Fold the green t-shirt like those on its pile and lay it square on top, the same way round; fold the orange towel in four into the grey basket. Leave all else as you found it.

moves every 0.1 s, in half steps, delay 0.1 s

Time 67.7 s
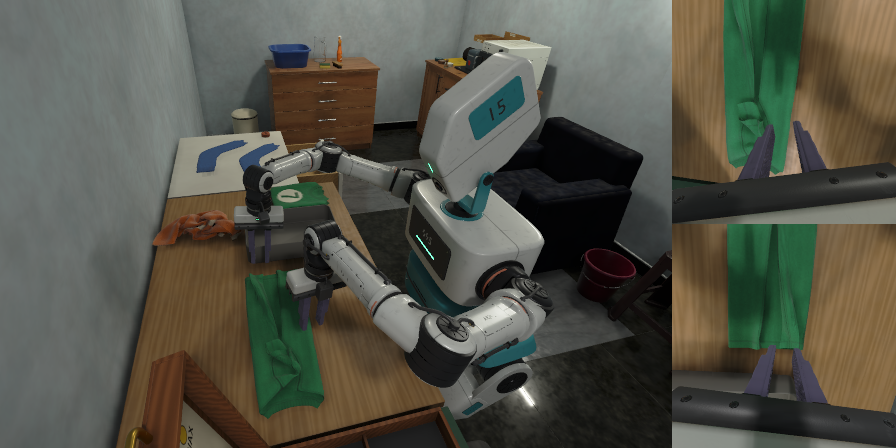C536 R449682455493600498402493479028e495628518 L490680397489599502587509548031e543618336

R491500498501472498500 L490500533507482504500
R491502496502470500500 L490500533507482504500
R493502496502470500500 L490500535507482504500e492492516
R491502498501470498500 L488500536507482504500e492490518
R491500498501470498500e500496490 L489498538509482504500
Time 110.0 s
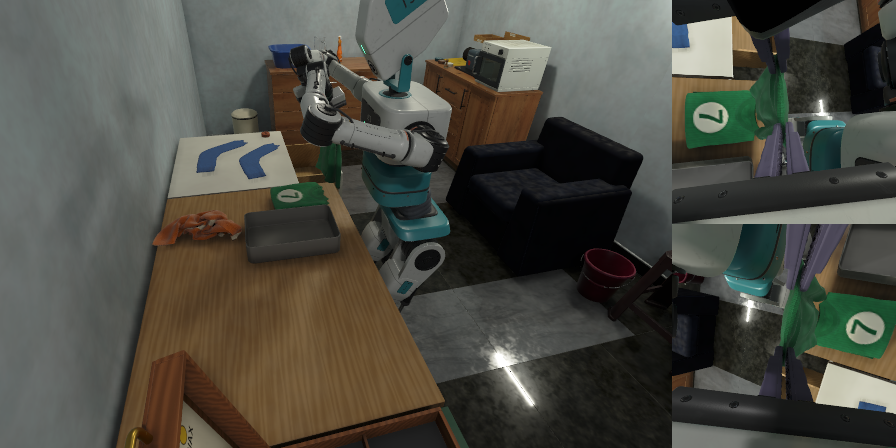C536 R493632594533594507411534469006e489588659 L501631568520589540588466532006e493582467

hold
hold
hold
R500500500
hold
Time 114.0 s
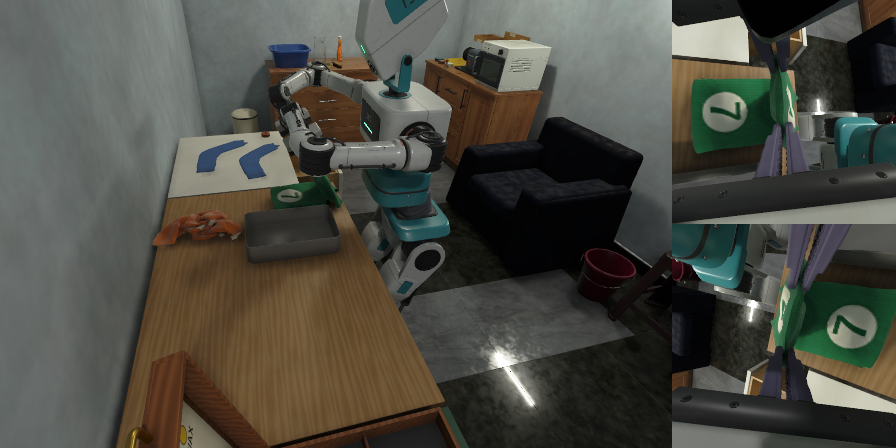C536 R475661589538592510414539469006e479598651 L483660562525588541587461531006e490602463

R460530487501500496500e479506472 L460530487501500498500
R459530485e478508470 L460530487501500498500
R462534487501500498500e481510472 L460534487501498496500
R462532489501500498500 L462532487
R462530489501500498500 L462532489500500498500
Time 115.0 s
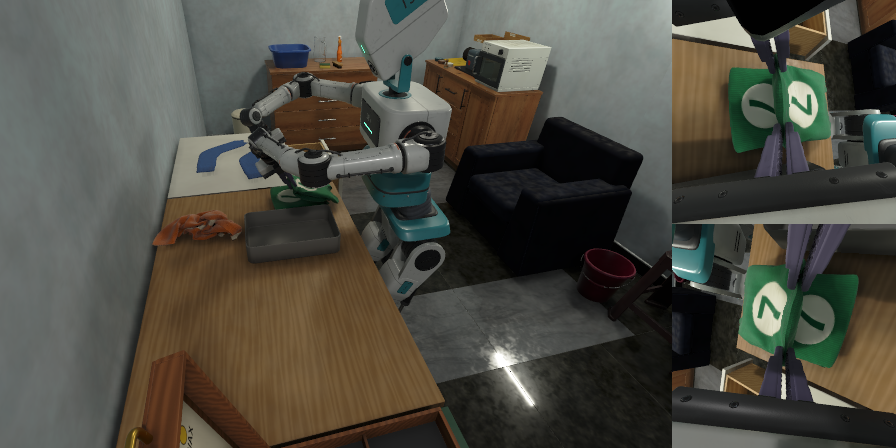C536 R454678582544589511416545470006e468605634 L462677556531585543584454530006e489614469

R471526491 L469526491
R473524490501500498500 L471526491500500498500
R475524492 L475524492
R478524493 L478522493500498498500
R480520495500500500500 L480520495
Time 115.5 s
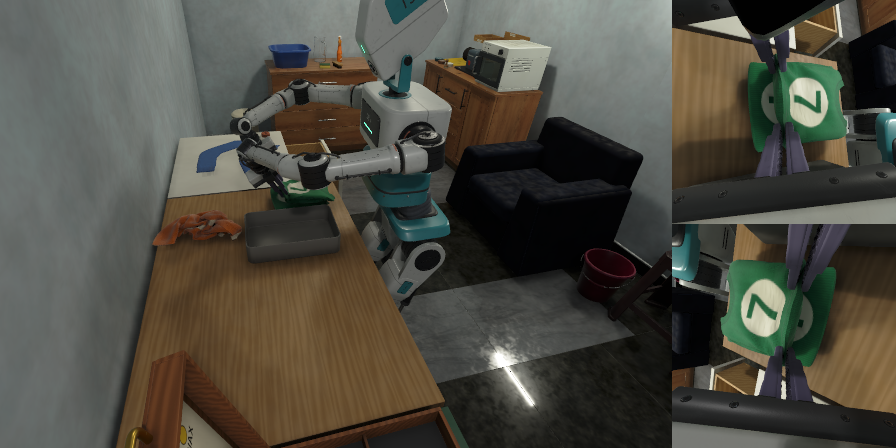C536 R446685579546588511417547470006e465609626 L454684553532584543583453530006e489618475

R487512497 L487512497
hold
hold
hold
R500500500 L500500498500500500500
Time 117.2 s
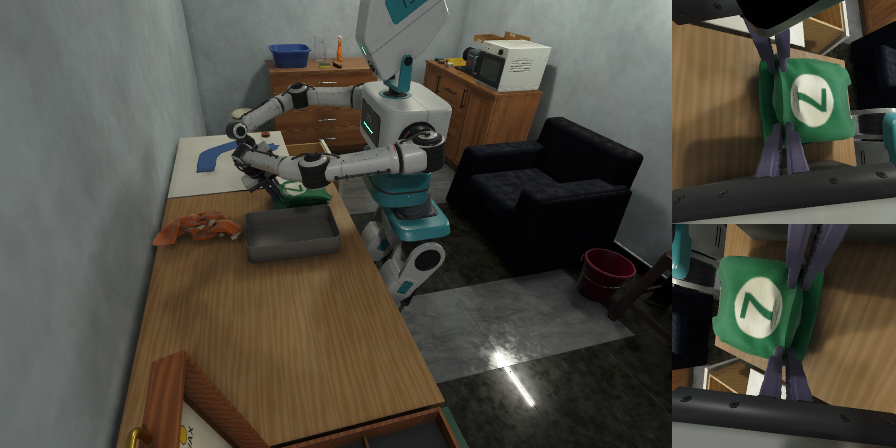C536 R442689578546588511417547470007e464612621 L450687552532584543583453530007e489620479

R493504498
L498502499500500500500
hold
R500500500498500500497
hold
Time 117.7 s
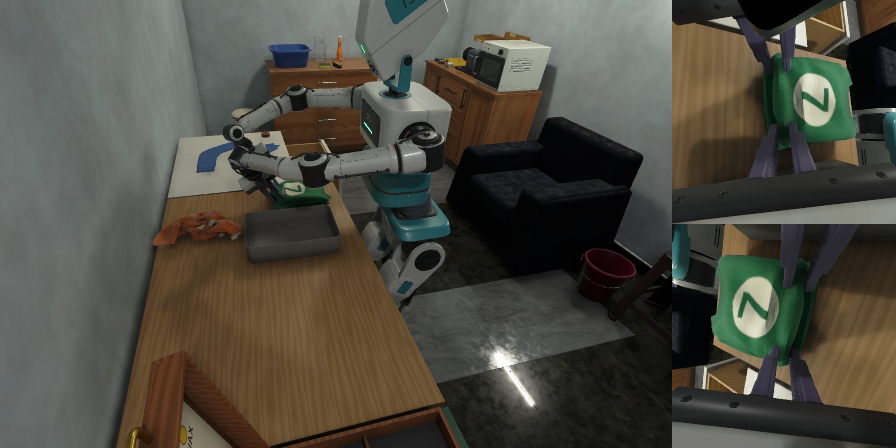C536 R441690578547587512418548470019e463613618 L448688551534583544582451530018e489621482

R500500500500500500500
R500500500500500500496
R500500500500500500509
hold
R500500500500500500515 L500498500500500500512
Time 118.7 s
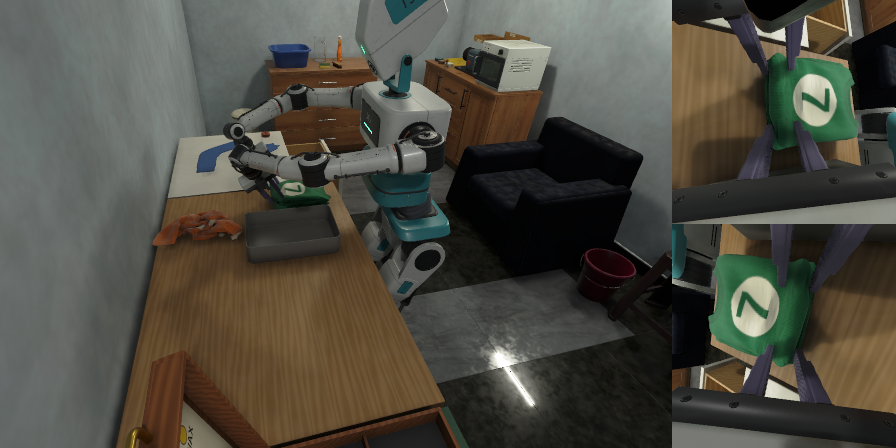C536 R440689577544589510416545470034e464612620 L447687551531585543584454530034e488620481

R480492495497500513500e499480506 L480492493497500513500
R478488493496500516500 L478490493496500516500
R478482493496500516503 L478484493496500516503
R480474493496500517500 L480474493496500516500
R480462495494500518506 L484462494496500517506e498462474
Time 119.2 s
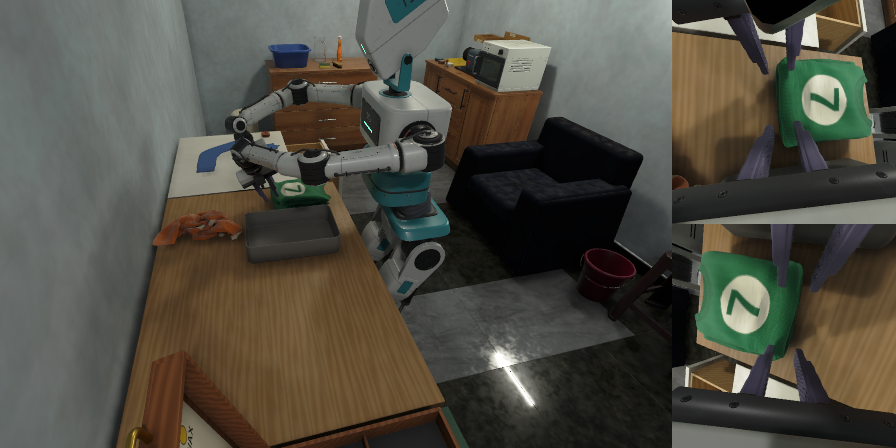C536 R435686576533594508411534469034e464607623 L442685549520589540589466531034e488616477

R488448495495500520500 L489450497495500520500
R496438499495500522505 L496440499495500522505
R502430501493500522500 L502430501494500524500
R509426504494500524505e527458551 L511426503494500524505
R518426506494500524500e528460549 L520426507494500524500
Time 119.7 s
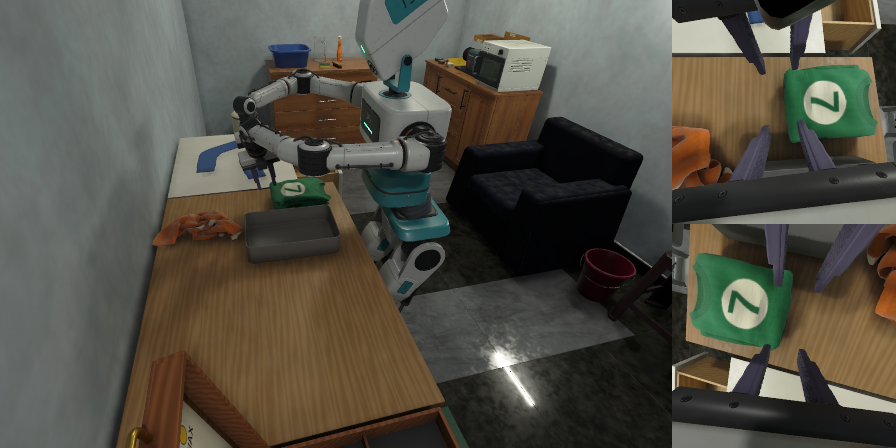C536 R432671575513599503406513467045e468599633 L440670548501594535594486533045e489604469

R524432506495500520500e530468546 L524434506495500522500
R525448508496500516500 L524448506496500517500
R520464507497500513500 L520464507497500511500
R511482503 L512482505498502507500
R504494501
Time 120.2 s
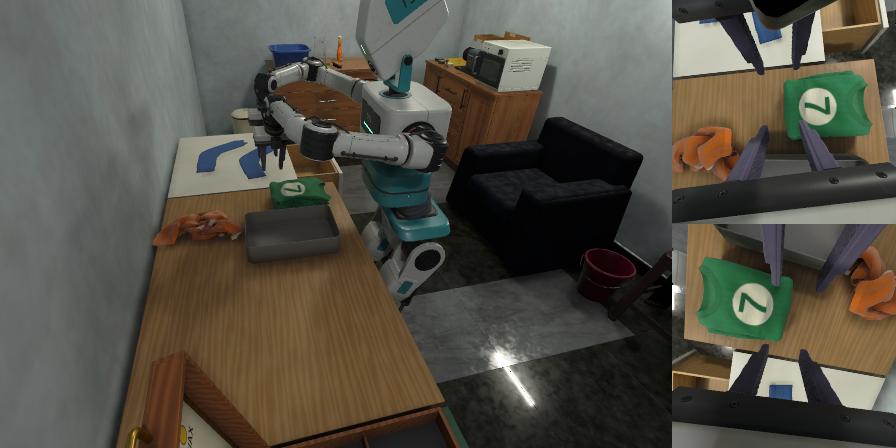C536 R438655577493600498406493467050e476591645 L446654550483594531594506533050e492590463

L500500500
hold
hold
hold
hold
R499500502 L500500498 B499500502
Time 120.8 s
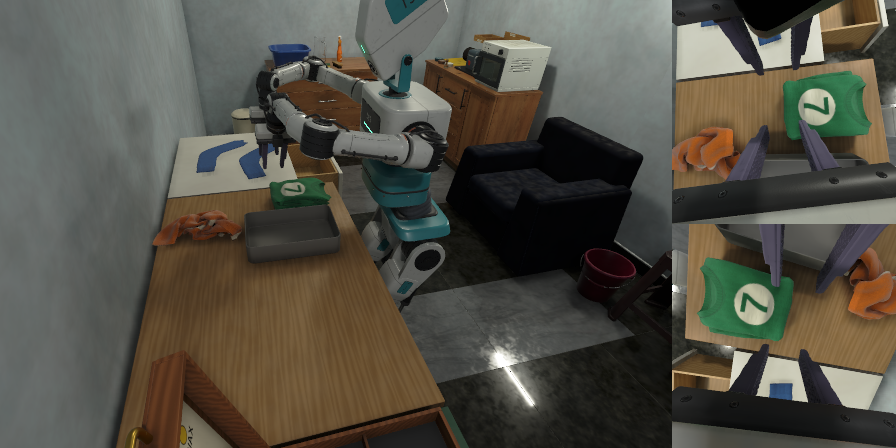C536 R438654577493600498406493467050e476591645 L446653551483594531594507532050e492590463

R497500503 L499500496500498500500 B498500504
R495500503500502500500 L501500494 B497500506
R493500506 L501500494500498500500 B496500507
R492500508500502500500 L499500494 B495500509
R490500511500504500500 L501500494500498500500 B494500511
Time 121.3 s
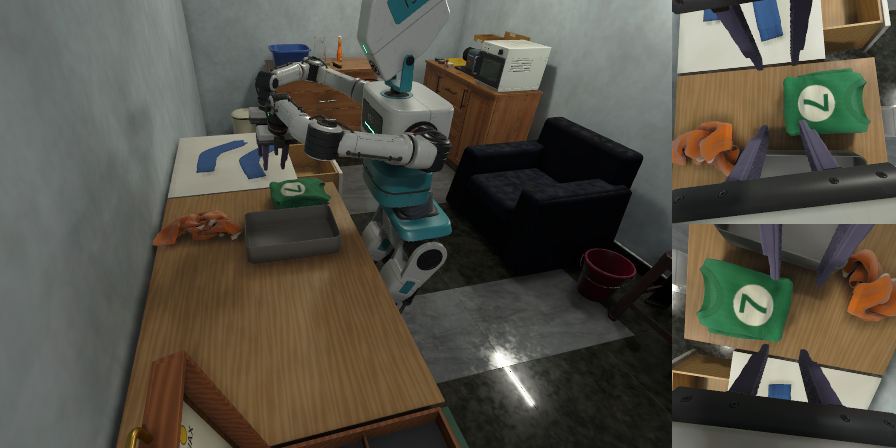C536 R438654576493600498406493466050e476591644 L448653547482594530593507536050e495590461

R491500513500504500500 L500500492 B493500513
R489500515500504500500 L500500492500498500500 B492500515
R488500517500504500500 L501500494 B491500516
R489500521500506502500 L501500496 B490500517
R487500524500508502500 L501500496 B490500519
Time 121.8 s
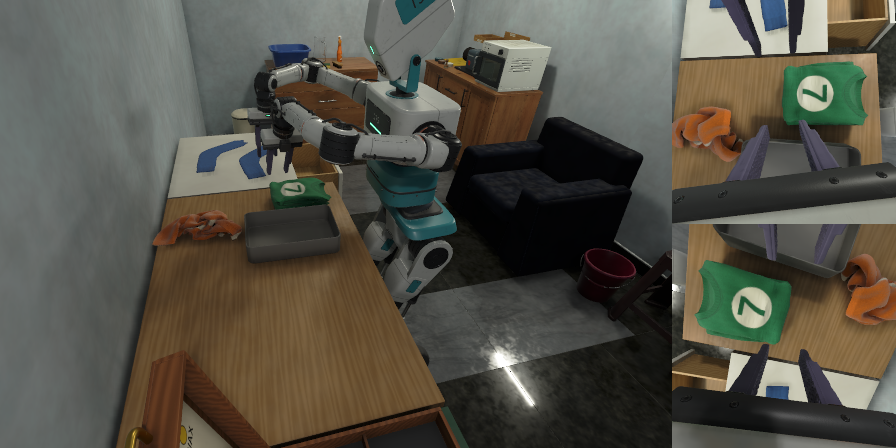C536 R437654574494600498407493465050e476592642 L452653540480594529591507542050e504590457

R488498526500508500500 L501500496500498500500 B489500520
R486500526500506500500 L501500494e503492497 B489499521
R487500530500506500500 B488499522
R485500532500508500500 L500500498 B488500522
R485500531500510500500 L501500496 B488500523
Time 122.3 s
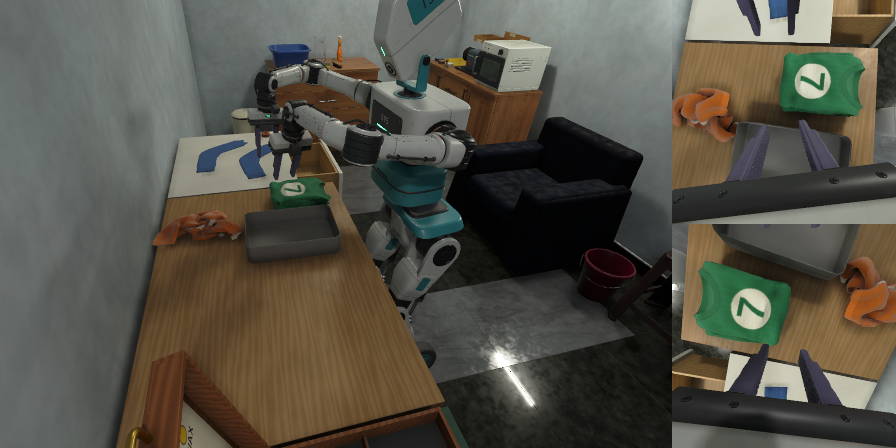C536 R437654573493600498407493464050e476593641 L459653532477594527586507550050e518589453

R485500532500510500500 L501500496500498500500 B487500523
R484500535500508500500e510498516 L500500498 B487500524
R484498537500510500500e510496516 B487500524
R484500535500510500500 B487499524
R484502537500510500500 B488499523
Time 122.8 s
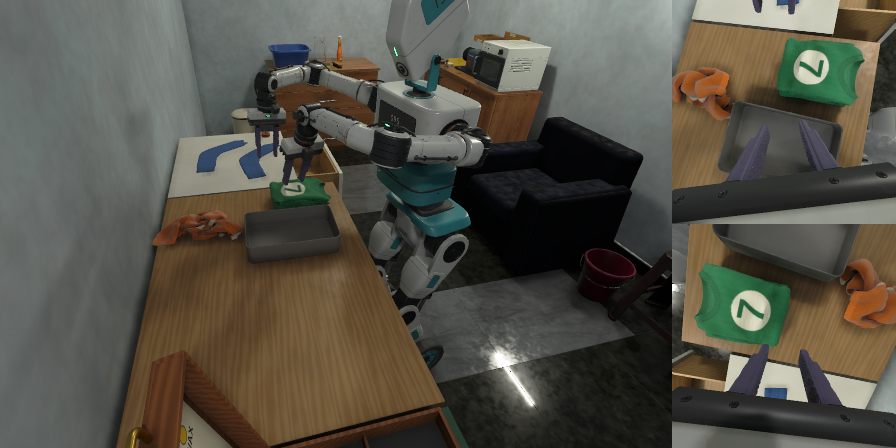C536 R438654572494600498407493464050e478594639 L468653523474593525581507558050e534589450

R487500538500510502500 B488500522
R486500536500508502500 B488500522
R487498532500508500500 B488500522
R488500534500510500500 L500500502 B489500521
R488502534502508500500 L499500504 B489500520
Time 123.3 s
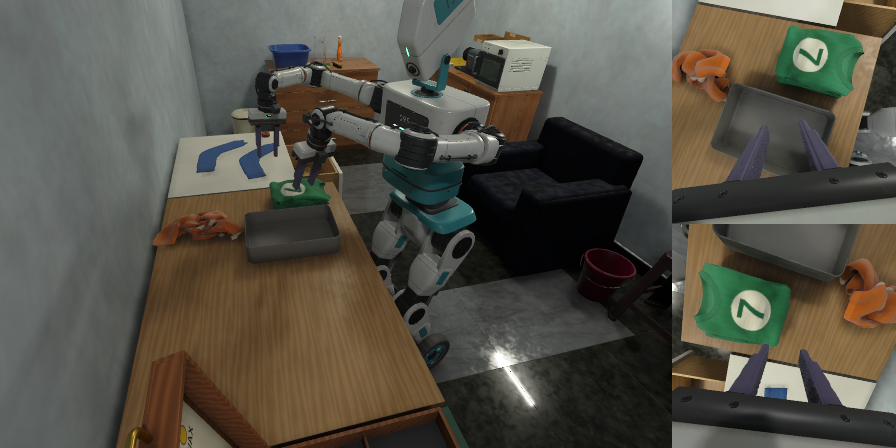C536 R438654572493600497407493464050e479595639 L477653517472593522576507565050e548589450

R490500533502508500500 L499500504500502500500 B490500518
R490500533500508500500 L497500505 B491500517
R489500531500508500500 L497500505 B492500516
R490500527500508500500 L497500505 B492500514
R492500527500506500500 L497500505500502500500 B493500512
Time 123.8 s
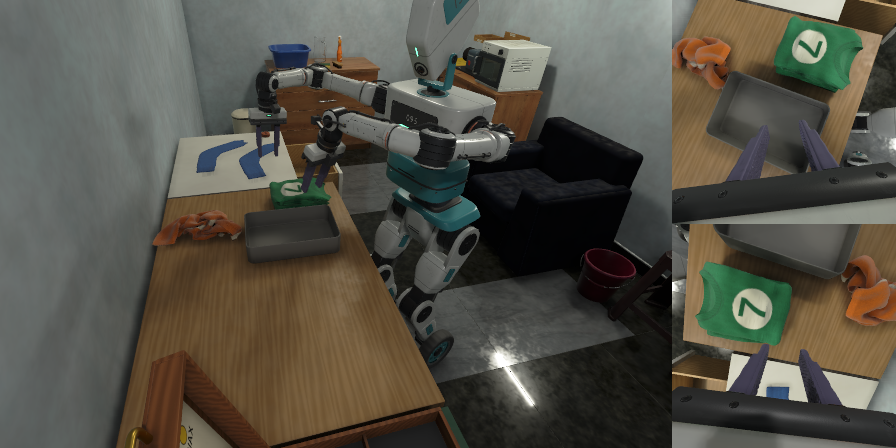C536 R438654573493600498407493465050e481597639 L483653513471593521572507569050e560589451

R496500526500506500500 L497500505 B494499511
R495500522 L497502505 B495499510
R496500517500504500500 L498502507500502500500 B496500508
R498500515500504500500 L499500506 B497501505
R499500515500504500500 L499498504500502500500 B498500503
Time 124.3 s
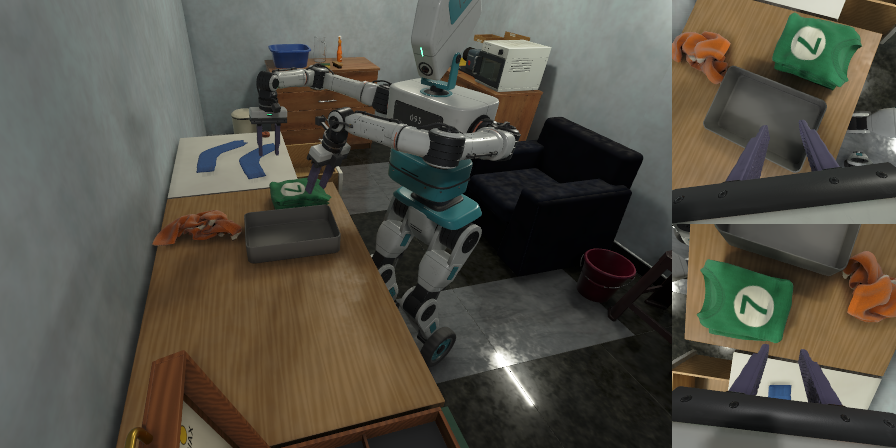C536 R438654576493600498406493466050e482598640 L487653513471593520570507571050e566589453

R499500511 L498500507
R495500503 L496500507500502500500 B500500501
R496500501 B500500502
R500500502 B500500503
R502500508 L501500498 B501500505
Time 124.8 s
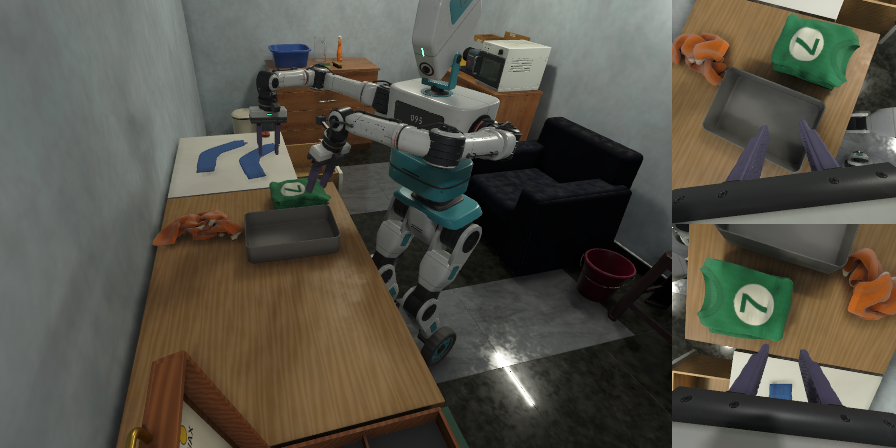C536 R438654577493600498406493467050e482598641 L487653513471593520571507570050e566589454

R502500510500502500500 L501500496500498500500 B501500507
R502500510 L502502493 B501500508
R504500516500502500500 L503500495 B501500509
R503500520500504500500 L503500495 B501500510
R503500522500504500500 L503500495500498500500 B501500512
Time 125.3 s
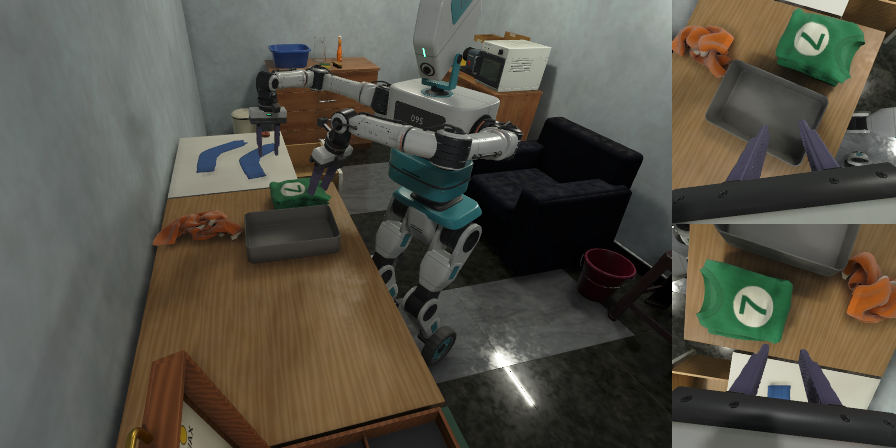C536 R438654575493600498406493466050e481599640 L488653509470593519568507573050e569590452

R504500524500504500500 L503500495 B502500514
R505500528500504500500 L503500495 B502500515
R506500532502506500500 B502500516
R507500535500506500500 L501500498500498498500 B502500517
R507500535500506500500 L503500497 B502500518
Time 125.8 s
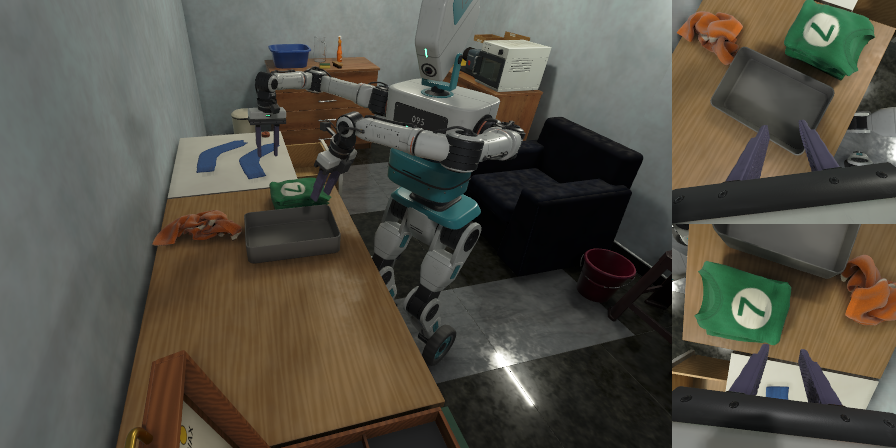C536 R438654573493600498407493465050e480601638 L491653501469593517563507577050e575590449

R508500539500508500500 L501500498 B502500518
R508500541500508500500 L501500496 B502500519
R507500544500508500500 L501500496 B502500521
R507500546502506500500 L503500497500498500500 B502500522
R508500548502508500500 L503500497 B503500522
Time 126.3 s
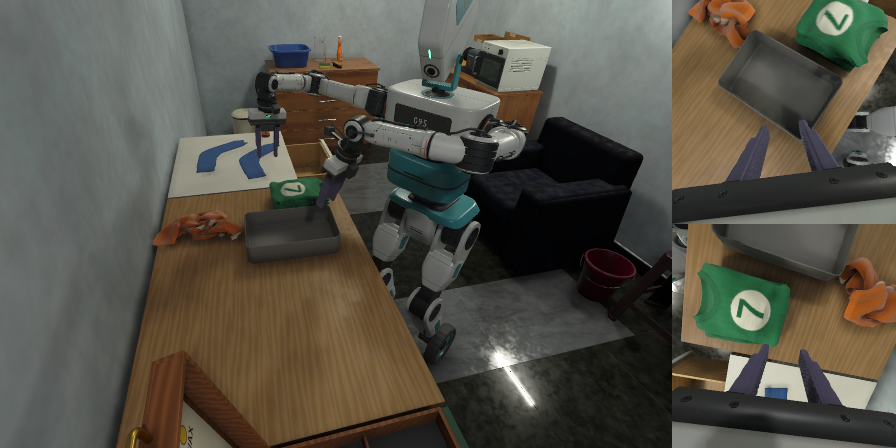C536 R438654572493600497407492464050e479603638 L496653492468594514556506582050e583589447

R508500550500508500500 B503500523
R507500552500508500500 L500500498 B503500523
R509500553500510500500 L501500498 B502500523
R509500553500510500500e530520530 B502500524
R509500553502510500500e528524528 L502500500 B503501524
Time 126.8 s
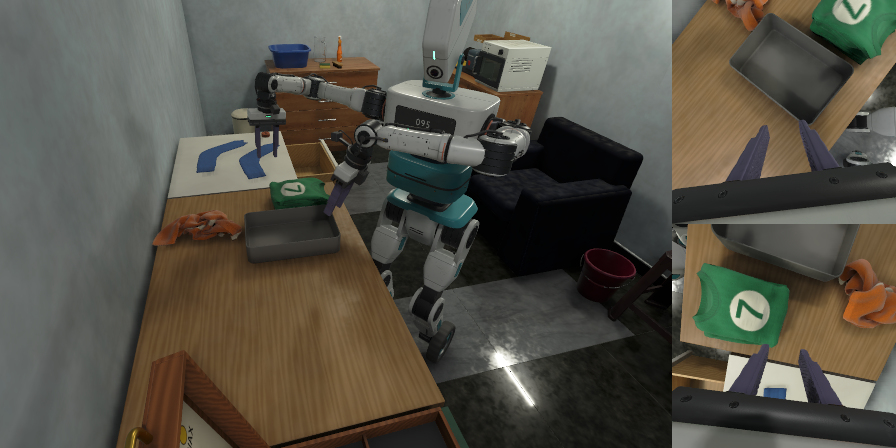C536 R437654572493600497407492464050e478607636 L502653481467594511548506588050e592589445

R509500553502508500500 B503501524
R508502556500508500500 B503500524
R508502558500510498500 B503500524
R506500558500510498500 B503500524
R508500556502510500500 L498500500 B502500524
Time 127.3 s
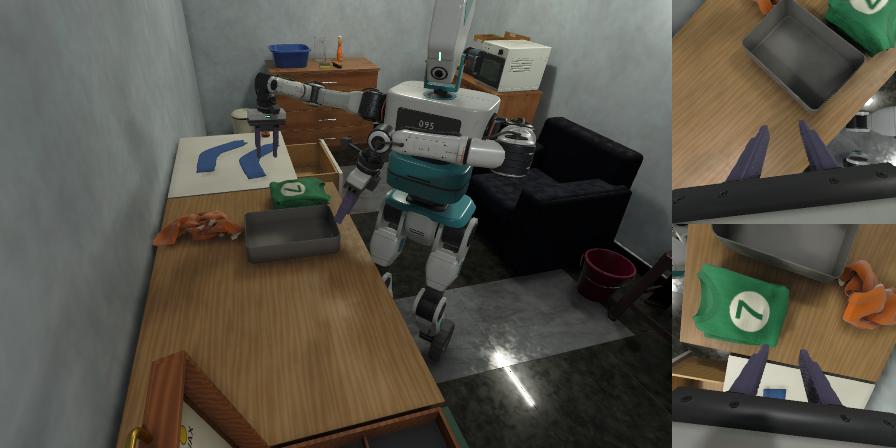C536 R437654571493600497407493464050e479613633 L508653472466594508540506592050e602589444

R510500555502510501500 B502500523
R510500555500510500500e530522523 B503500523
R507500554500510500500e530526521 L498500500 B503500522
R507500552500508500500e530518521 L498500500 B502500522
R509500551500508500500 L499500502 B502500521
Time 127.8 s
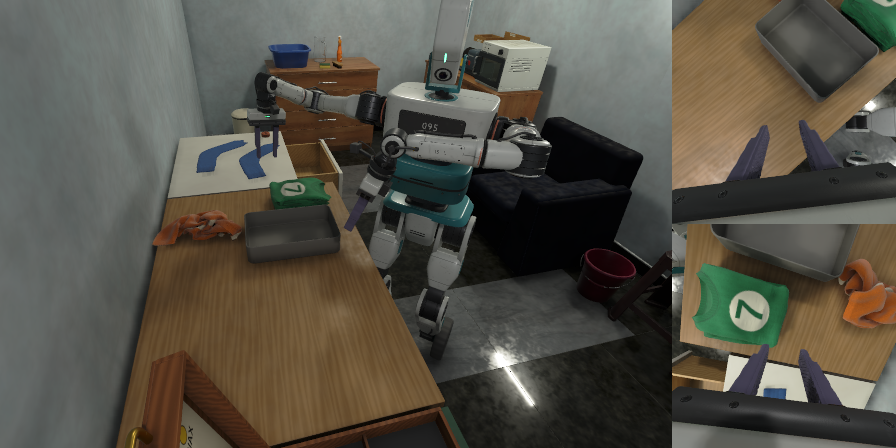C536 R437654571493600497407492464050e480619629 L515653464465594505531506595050e611590445

R509500551502508500500 B502500520
R508500550502508500500 L496500501 B502500519
R507500546500508500500e530498523 B502500518
R507500544500508500500 L499500502500502500500 B502500517
R506500542500508500500 L499500502 B502500516
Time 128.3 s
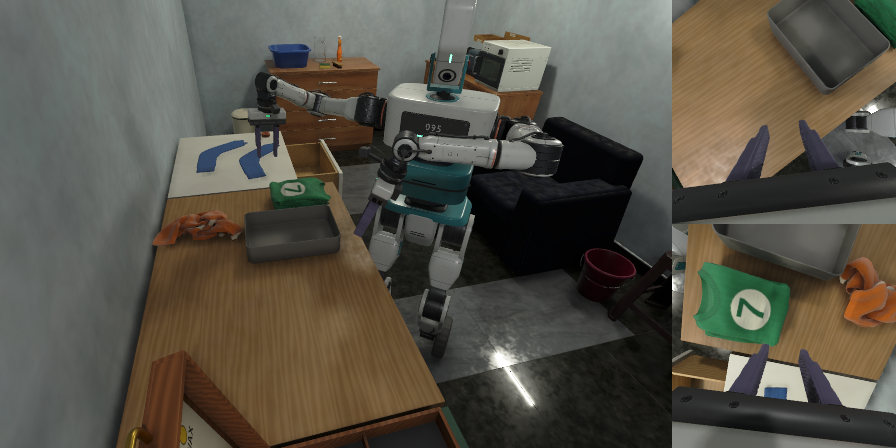C536 R437654573493600498407493464050e483621627 L521653458465594503524506597050e618590446

R506500540500508500500 L497500503 B502500515
R505500538502506500500 L495500503 B502500513
R504500534502506500500 L497500503500502500500 B502500512
R506500532500506500500 L497500503 B501500511
R505500528500504500500 L497500503 B501500510
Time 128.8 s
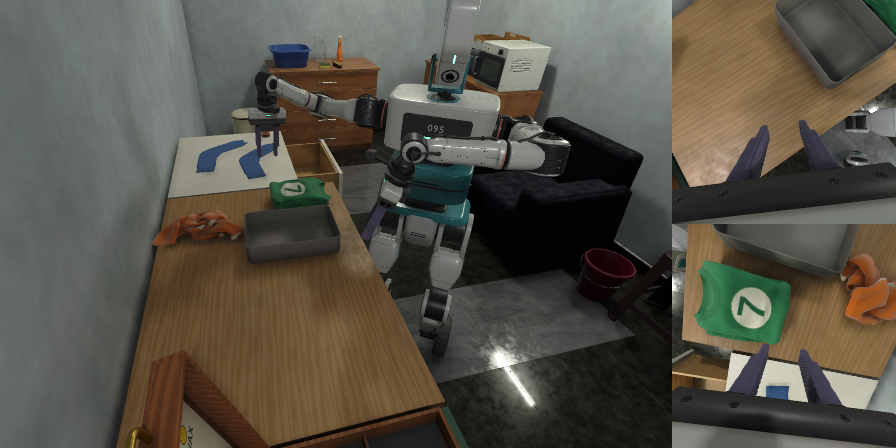C536 R437654574493600498406493466050e486622625 L525653454465594501521506598050e623590447

R504500524500504500500 L497500503 B501500508
R503500522500504500500 L494500501500502500500 B501500506
R503500520500504500500 L495500503 B500500505
R502500516 L495500503 B500500504
R503500512500502500500 L497500503
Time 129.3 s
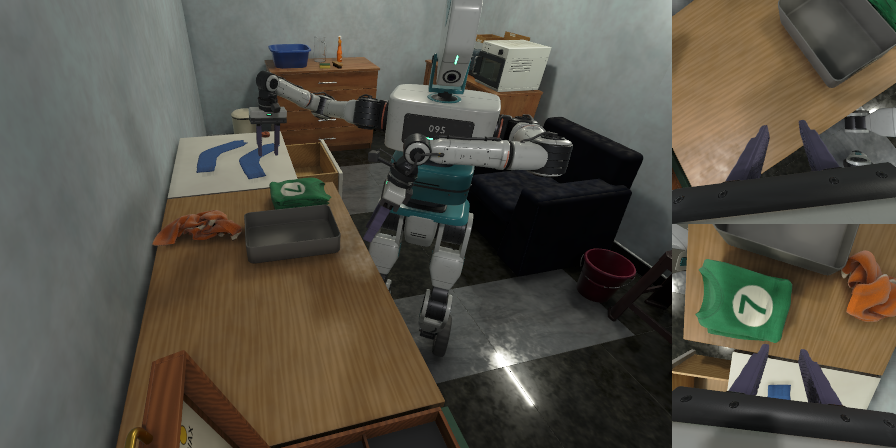C536 R438654576493600498406493467050e488623624 L526653453465594501519506598050e625590448

R502500508 L496500501500502500500
R501500506 L495500503
R499500504500502500500
R501500504
R500500502
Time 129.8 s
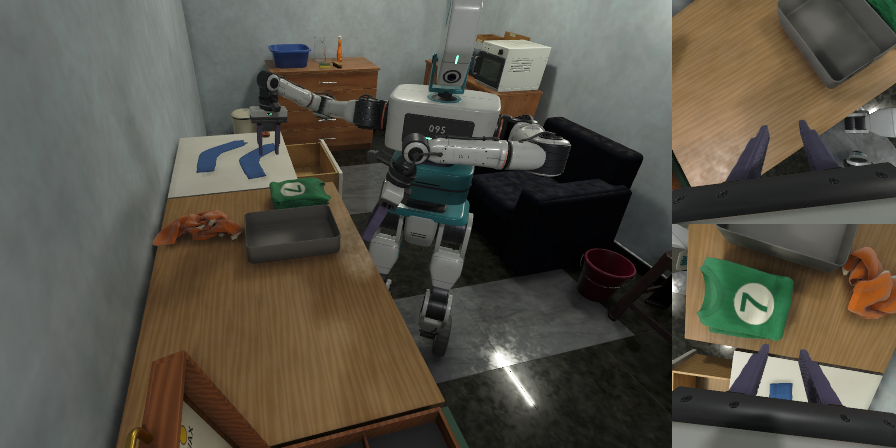C536 R438654577493600498406492468050e490623625 L525653453465594501520506598050e624590448

hold
hold
R487500489498508499500e489484497
R475500475498516499500e481464497
R470502468498520499500e478458495
R467502467496520499500e477464491
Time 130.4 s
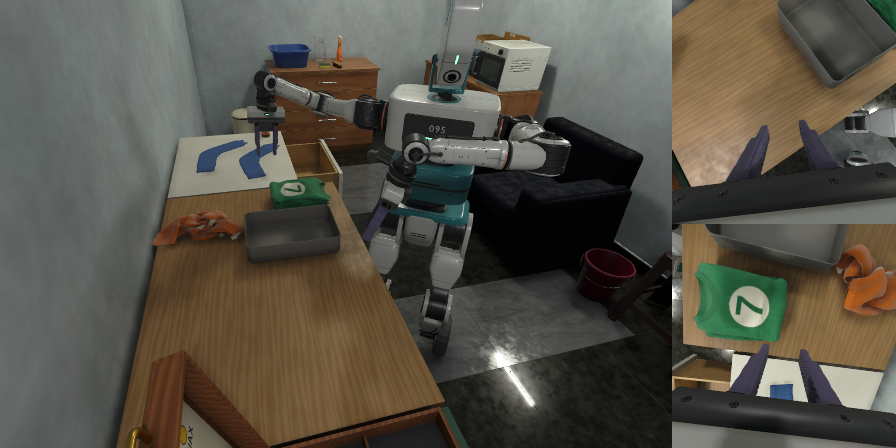C536 R435654575493600497404493474050e488619625 L525653453465594501520506598050e624590448

R465502465496522499500e471466484
R462504464496524499497e471466482
R460504463494524499500e473462482
R459504461494524499500e470466479
R459506459494526499500
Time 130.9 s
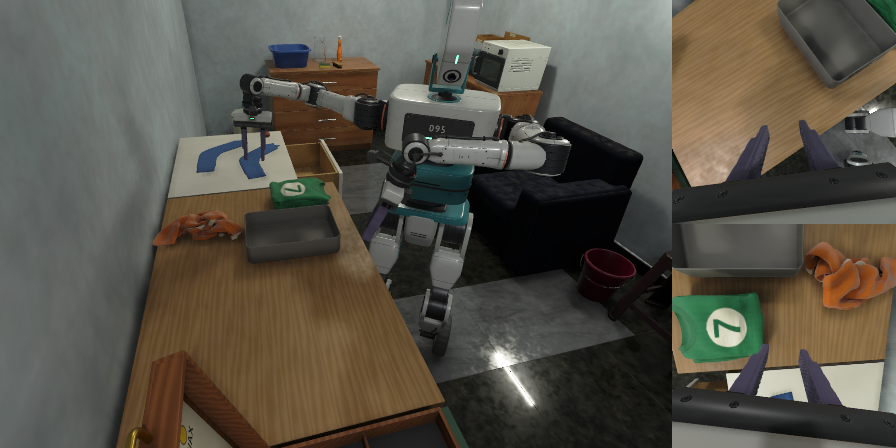C536 R425655565494600495400494495050e480609620 L525653453465594501520506598050e624590448

R456506457493528498500
R455506458493530498500
R455508458496530499500
R454510456496530499500
R456510453494530499497
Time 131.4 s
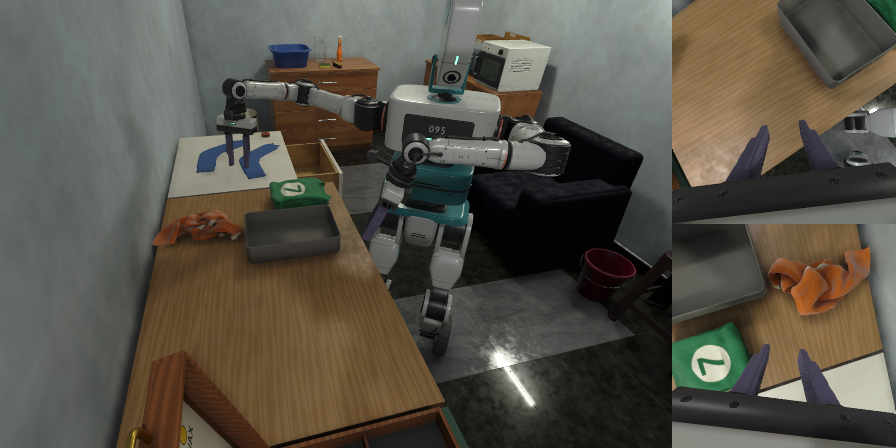C536 R413657554495599491403497523047e470606610 L525653453465594501520506598050e624590448

R454510454492530500500
R454510454492530502500
R453510452492528508500
R453510450489528513500
R455512449487528515500
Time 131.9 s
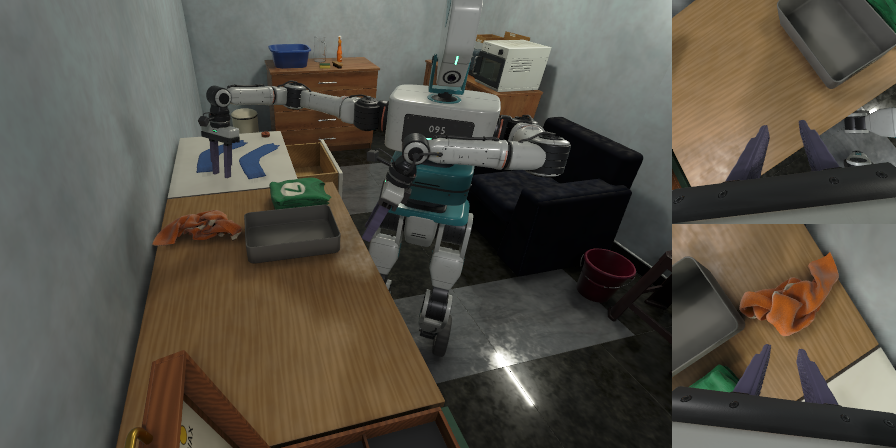C536 R400660541491599486413499549044e462605600 L525653453465594501520506598050e624590448

R456512447489528515500
R456514445489528515500
R456516447489528515500
R458516448487526515500
R458518448487526515497
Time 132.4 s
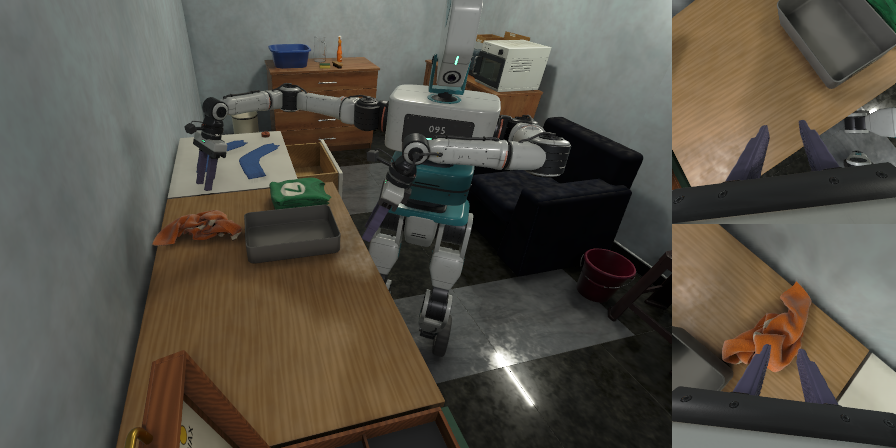C536 R388663526473594481430494571044e458605593 L525653453465594501520506598050e624590448

R457520453489528513497
R457520453489528513500
R461522458489526515500
R462524462489524515500
R461524466489524513500
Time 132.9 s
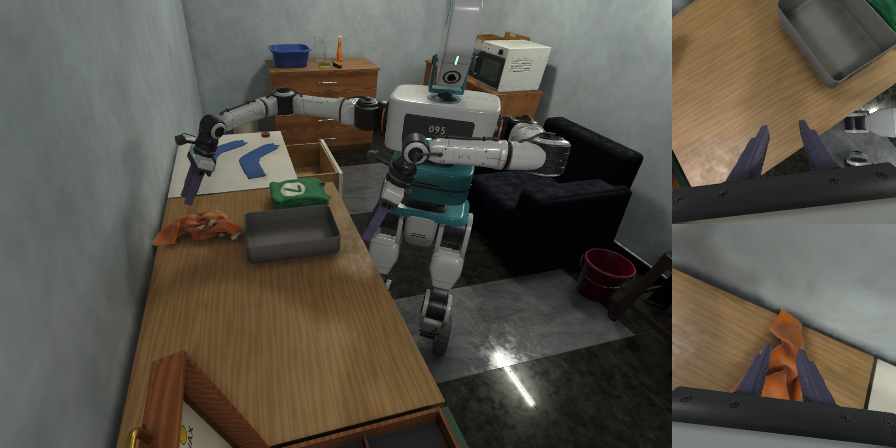C536 R376669513456587480452495587041e455606584 L525653453465594501520506598050e624590448

R461526468490524511500
R463526474491524513500
R464528480491522513500
R465532484494518510500e495506462
R466538486496514509500e495506456
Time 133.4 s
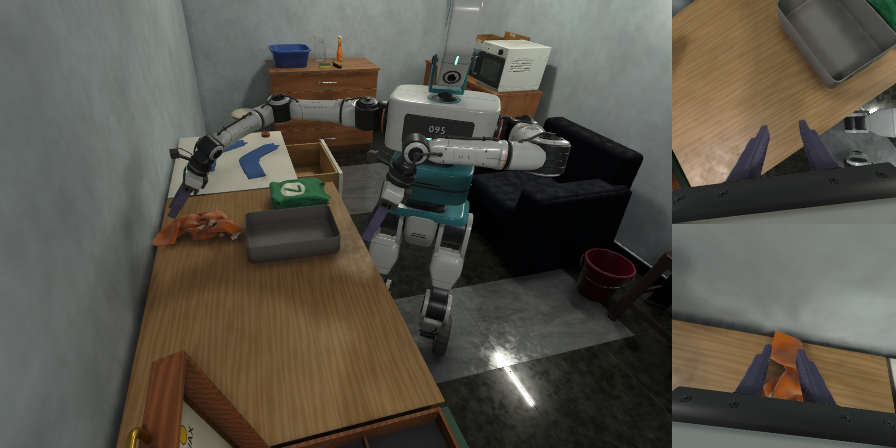C536 R366677505442580484473499596041e452609573 L525653453465594501520506598050e624590448

R468544487498510509500
R471552491498508507500
R473554492498508507500
R478548493499506506500
R488528495
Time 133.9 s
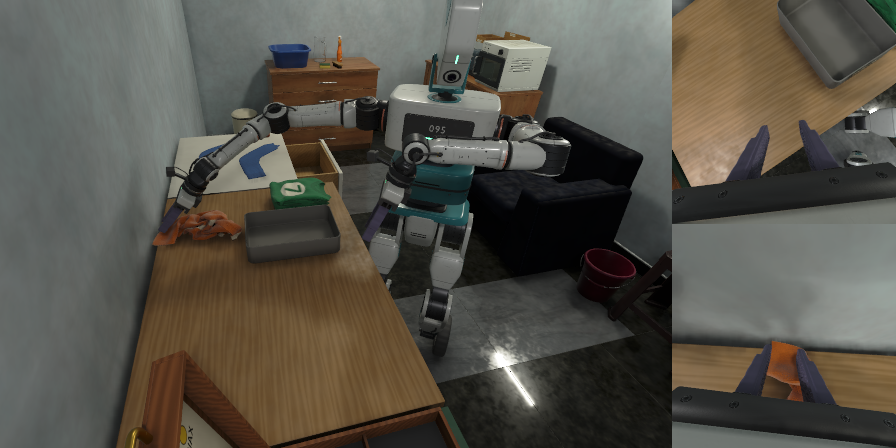C536 R357689502435575489483500599041e451613559 L525653453465594501520506598050e624590448

hold
hold
hold
hold
R498508500
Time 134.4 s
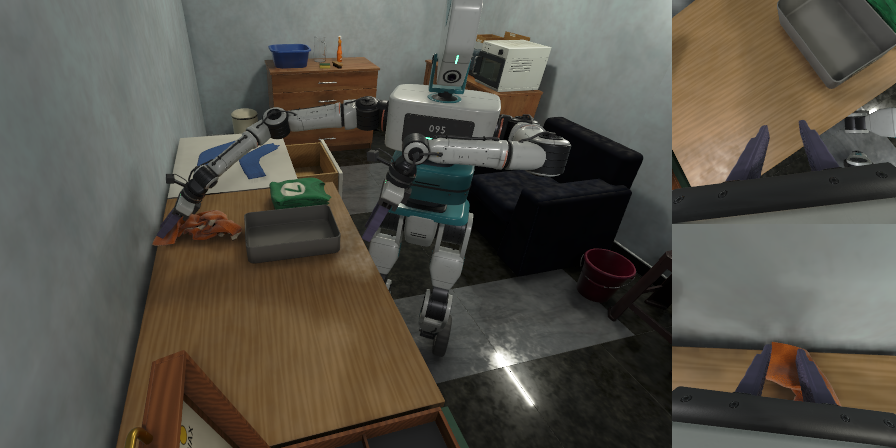C536 R355693501434574489484500599041e451615556 L525653453465594501520506598050e624590448

R495516497
R493518496
R495518495
R498520499
R498518500
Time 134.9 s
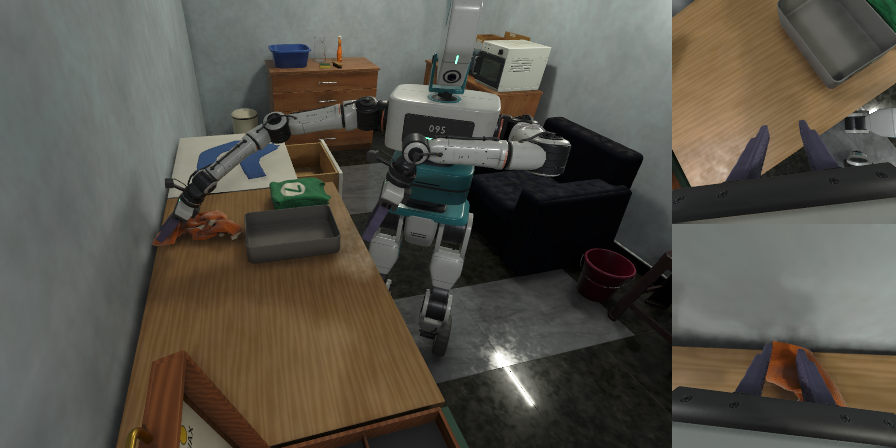C536 R354697501434574489484500599041e452618553 L525653453465594501520506598050e624590448

R500510498
R500504500
R500504502
R500506500
hold
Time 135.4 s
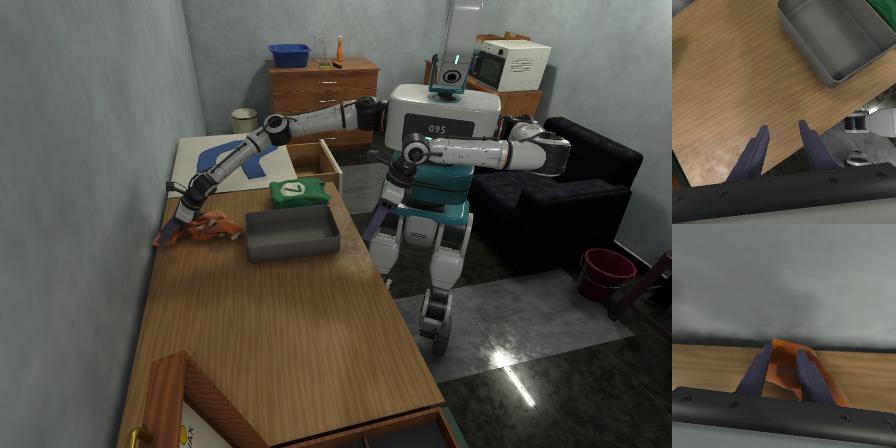C536 R354700501434574489484500599041e452620551 L525653453465594501520506598050e624590448

R500504500
R500504500500500500497
R500502500500500500496
R500500500500500500509
hold
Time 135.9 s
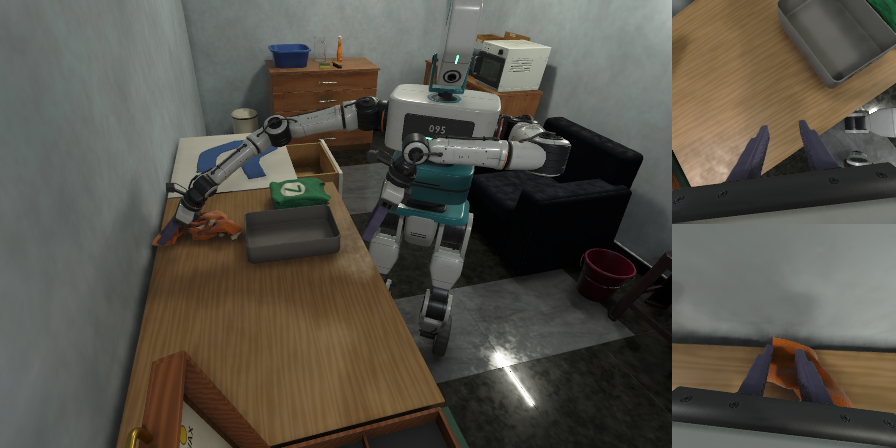C536 R354701501434574489484500599037e453620550 L525653453465594501520506598050e624590448

hold
hold
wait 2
R499504502
R497508505
R497510505
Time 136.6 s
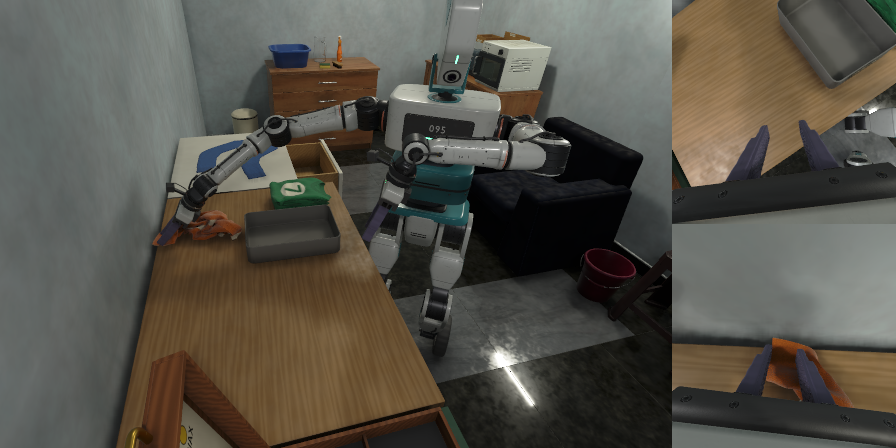C536 R354701501434574489484500599040e453620550 L525653453465594501520506598050e624590448

R499512504
hold
hold
R499510504
hold
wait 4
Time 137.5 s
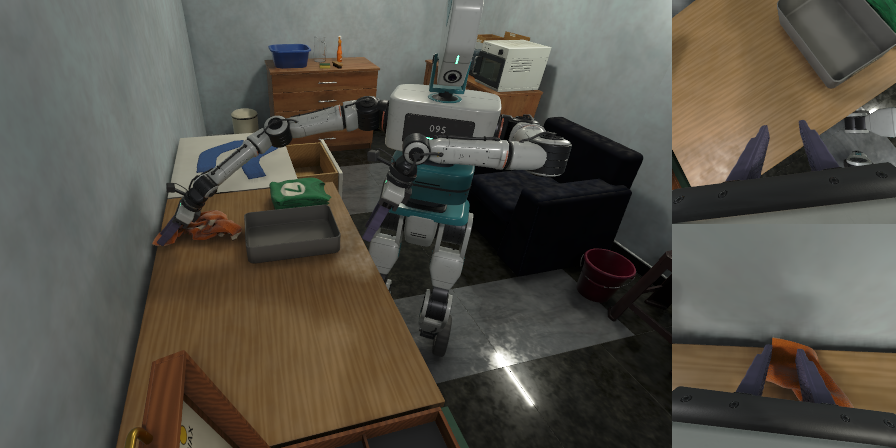C536 R354701501434574489484500599040e453621550 L526653453465594501520506598050e624590448

R499510504502502500493
R499508506
R499508506501500498490
R499510506500500498495
R499508506500500500490
R499508506
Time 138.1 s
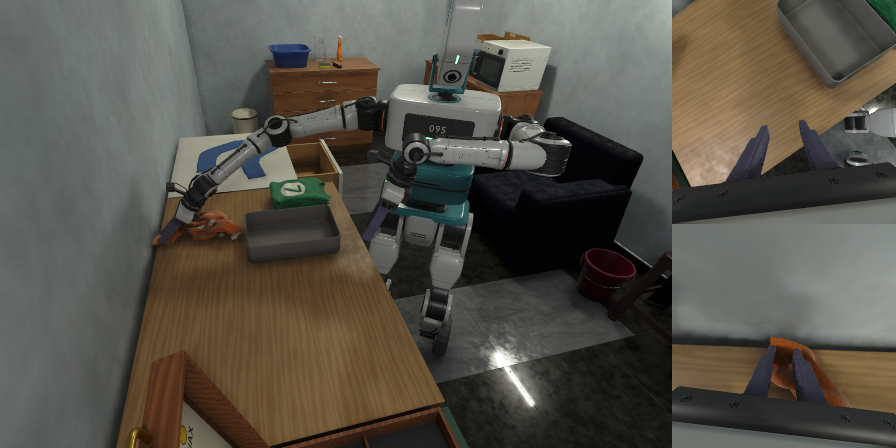C536 R353701502434574489485500599028e453621551 L526653453465594501520506598050e624590448

R501508504501500498495
R499508504
R499510504500500498492
R500510508500500500492
hold
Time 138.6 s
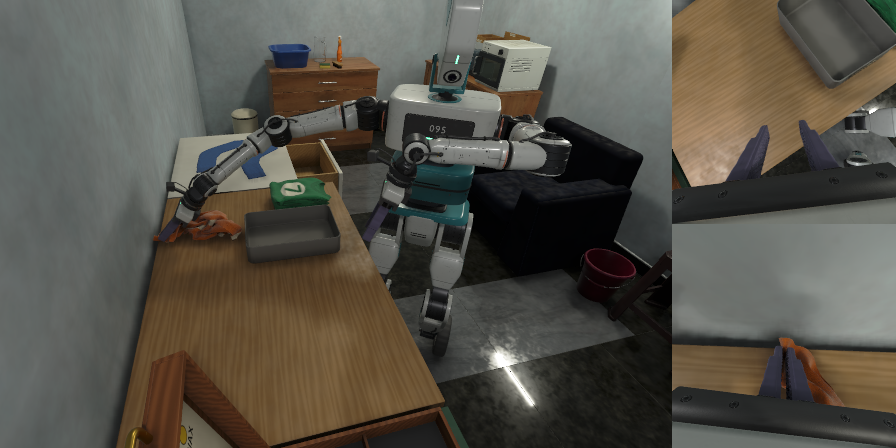C536 R353701503434574489485501599006e453621551 L526653453465594501520506598050e624590448

hold
hold
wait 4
R506490507502500500497
R510472508
R512458505502498500500
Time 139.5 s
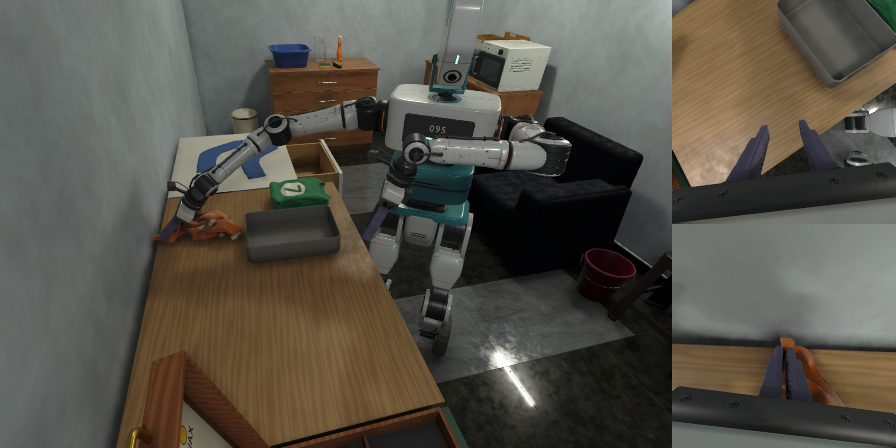C536 R354700503433574489484500599006e452619553 L525653453465594501520506598050e624590448

R515452502
R515448502500498502500
R513448503
R515446502499498504500
R517442502499498504500
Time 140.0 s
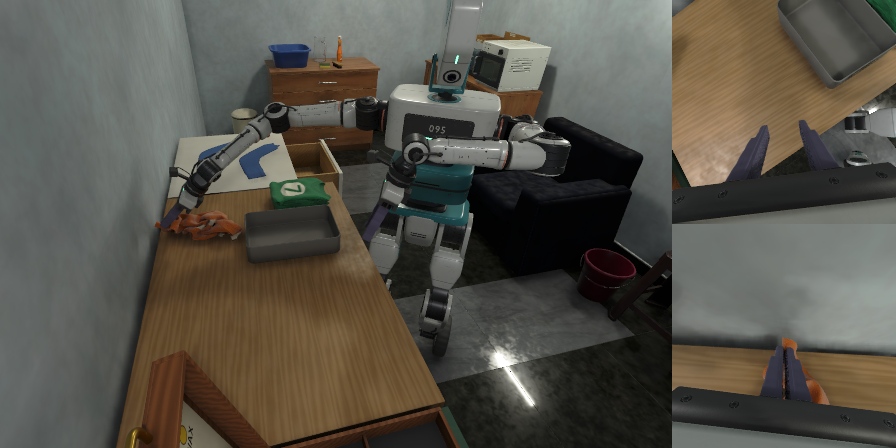C536 R357687504433573489483499599005e451613564 L525653453465594501520506598050e624590448

R517440502499498504500
R517438502499496506500
R517436502498496507500
R517434504498496507500
R519432502499496506500
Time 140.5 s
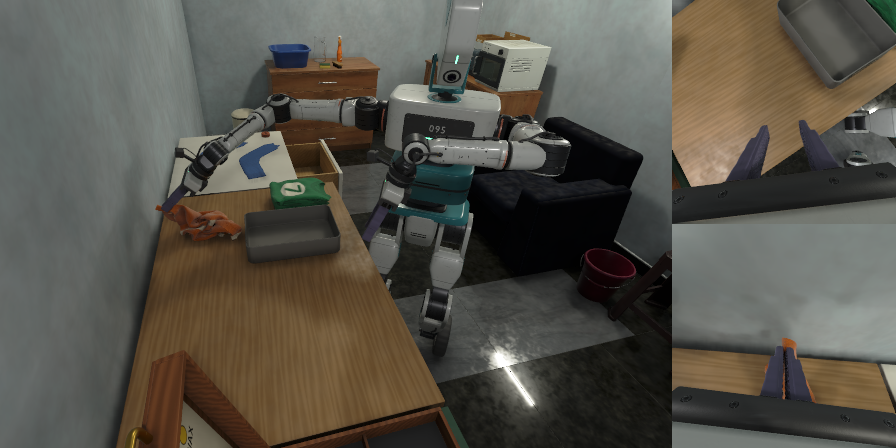C536 R362670505429569486480500598005e452608575 L525653453465594501520506598050e624590448

R521432501499496506500
R521430501499496506500
R518428500498496507500
R518430498498496507500
R520428497498496507500
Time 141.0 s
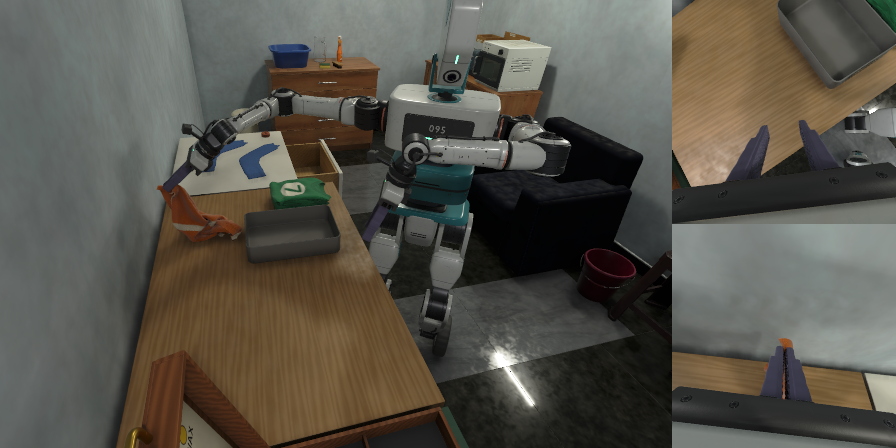C536 R368650505425564482477499597005e454606583 L525653453465594501520506598050e624590448

R520426491498494507500
R519422487498492509500
R522420480498492509500
R524420473498492507500
R525422467498492507500
